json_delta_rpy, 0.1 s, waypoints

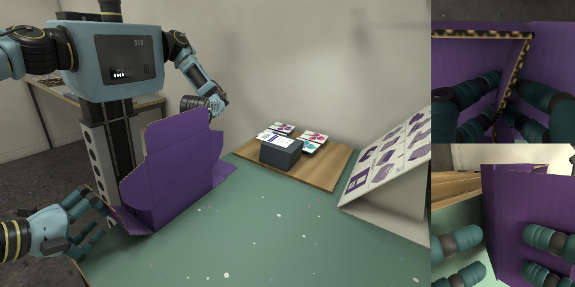R 416 -285 62, -1 92 -40, -1 40 92, 29, tips 19 -23 109, 19 22 109, -19 23 109, -19 -23 109. L 413 -20 17, 0 -7 -100, -2 100 -7, 0, tips 17 6 129, 19 -8 130, -19 -8 130, -19 6 130. Base. Camera 803 -405 416, -55 70 -45, 77 63 3

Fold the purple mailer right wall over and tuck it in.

{"right": {"position": {"x": 1.1, "y": 34.9, "z": -3.3}, "rotation": {"roll": 1.7, "pitch": 0.0, "yaw": 0.1}, "thumb": {"thumb_x": 0.0, "thumb_y": -0.2, "thumb_z": 0.7}, "index": {"index_x": 0.0, "index_y": -0.1, "index_z": 0.0}, "middle": {"middle_x": 0.0, "middle_y": -0.2, "middle_z": -0.1}, "ring": {"ring_x": 0.0, "ring_y": -0.3, "ring_z": 0.1}}, "left": {"position": {"x": -0.3, "y": -0.4, "z": 3.6}, "rotation": {"roll": -0.1, "pitch": 0.3, "yaw": 0.0}, "thumb": {"thumb_x": 0.7, "thumb_y": -10.2, "thumb_z": -4.5}, "index": {"index_x": 0.0, "index_y": 18.1, "index_z": -9.7}, "middle": {"middle_x": 0.0, "middle_y": 17.6, "middle_z": -9.0}, "ring": {"ring_x": 0.0, "ring_y": -16.8, "ring_z": -8.7}}, "base": {"forward": -0.3, "left": 0.0, "turn_left": 0.0}}
